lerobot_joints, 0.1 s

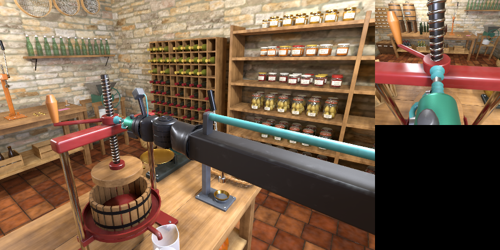R joints -41 91 301 303 89 -9 77, 996 852 1219, 65 76 2, 73 -64 24, 0. Torso joints 688. Camera 354 717 1403, 94 -12 -32, -13 -99 -2
{"j1.pos": -40.7, "j2.pos": 91.4, "j3.pos": 300.5, "j4.pos": 302.6, "j5.pos": 89.0, "j6.pos": -8.7, "j7.pos": 77.3, "grip.pos": 0, "t1.pos": 688.2}

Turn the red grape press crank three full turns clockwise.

{"j1.pos": -42.9, "j2.pos": 91.4, "j3.pos": 299.7, "j4.pos": 301.8, "j5.pos": 92.6, "j6.pos": 2.7, "j7.pos": 73.9, "grip.pos": 0, "t1.pos": 688.2}
